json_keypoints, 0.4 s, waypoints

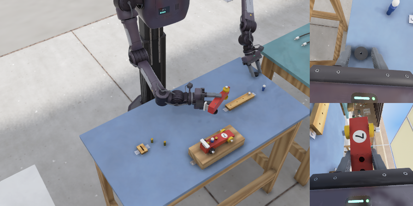R 628 20 130, 50 87 0, 0 0 100, 44. L 467 405 17, 58 10 -81, 17 -99 0, 48. Base. Camera 1576 -770 1396, -62 29 -73, 44 90 -3
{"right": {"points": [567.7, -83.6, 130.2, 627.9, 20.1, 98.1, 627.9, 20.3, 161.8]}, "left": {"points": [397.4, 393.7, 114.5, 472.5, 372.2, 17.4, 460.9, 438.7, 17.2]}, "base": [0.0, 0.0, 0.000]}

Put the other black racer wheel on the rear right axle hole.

{"right": {"points": [568.3, -83.9, 129.7, 628.6, 19.9, 103.1, 628.3, 19.9, 156.7]}, "left": {"points": [398.1, 394.1, 115.3, 471.9, 376.2, 17.7, 461.7, 435.0, 17.4]}, "base": [-0.3, -0.1, 0.000]}
